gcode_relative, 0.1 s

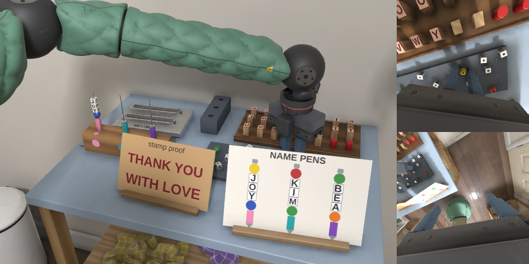R 718 -257 327, 0 0 -100, 0 -100 0, 110. L 861 32 28, 0 0 -100, -30 -95 0, 22. Camera 154 -184 553, 71 46 -54, 52 -85 -3

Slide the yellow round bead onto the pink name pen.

T1 G91 G1 X-0.3 Y0.0 Z0.2
T2 G91 G1 X-0.3 Y-0.2 Z0.5 A0.0 B0.0 C0.0 S0.1
